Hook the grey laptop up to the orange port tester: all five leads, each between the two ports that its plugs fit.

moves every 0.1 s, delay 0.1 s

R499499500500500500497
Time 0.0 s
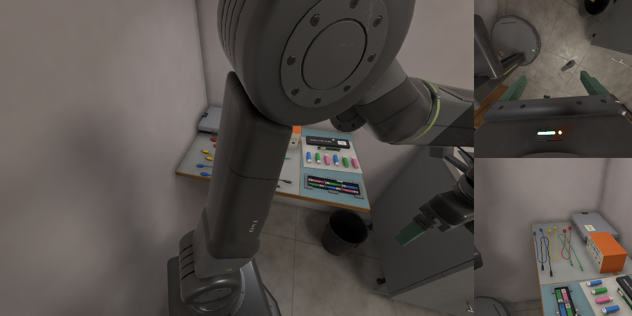C546 R598603296500600500597500525110e512511293

R497502505500501500500
R495505513500502500489
R491510526501504500500
R487515540502507500490
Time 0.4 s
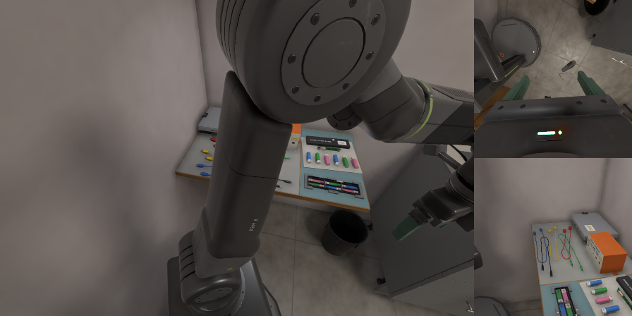C546 R596606302500600501598500522099e511511294

R484519549502508500500
R483520553502509500491
R482521555502509500500
R482521555502509500491
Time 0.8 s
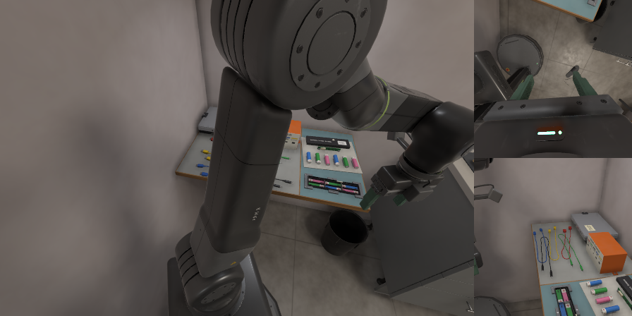C546 R591614322500600503599500510080e511511298

R482521555502509500500
R483521555503509500490
R483522555503510500500
R483522554503510500491
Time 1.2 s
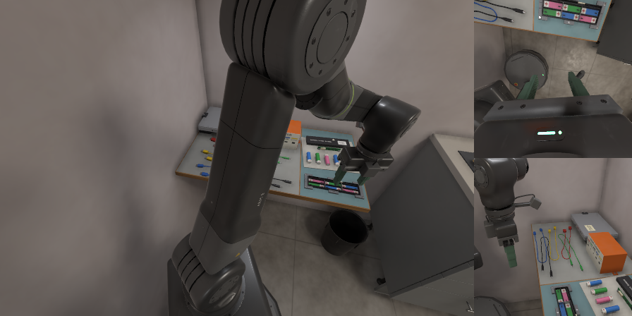C546 R583623346501600505600500496061e513513307

R483521554503509500500
R483521554503509500491
R484521555502509500500
R484521555502509499491
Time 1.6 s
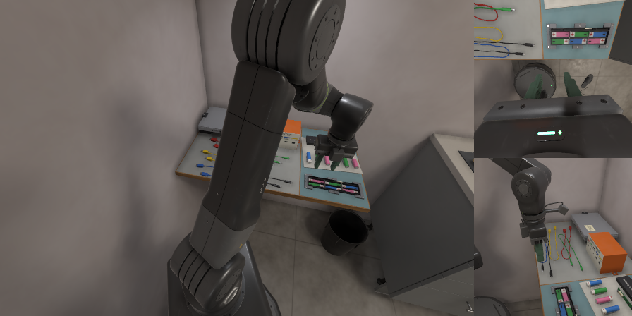C546 R576633371501600508598500482043e516517320

R484521555503509499500
R483521554503509500492
R484520552503509500500
R486519548502508499497
